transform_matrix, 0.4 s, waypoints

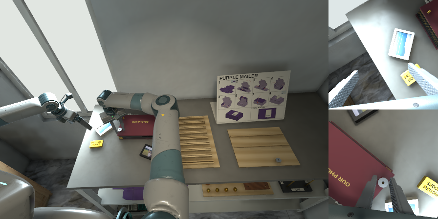R 657 38 63, 0 0 -100, -47 88 0, 33. L 671 262 112, 23 -10 -97, -39 -92 0, 128. Base. Camera 32 -274 907, 67 4 -74, -2 -100 -6
right matrix: -0.883 -0.469 -0.002 0.657 -0.469 0.883 -0.005 0.038 0.004 -0.003 -1.000 0.063; gripper: 0.033
left matrix: 0.891 -0.394 0.226 0.671 -0.381 -0.919 -0.099 0.262 0.247 0.002 -0.969 0.112; gripper: 0.128
base: 0.000 0.000 0.000

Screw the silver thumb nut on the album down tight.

right matrix: -0.973 0.231 -0.006 0.657 0.231 0.973 0.000 0.038 0.005 -0.002 -1.000 0.063; gripper: 0.000
left matrix: 0.889 -0.395 0.230 0.671 -0.383 -0.919 -0.095 0.263 0.249 -0.003 -0.968 0.112
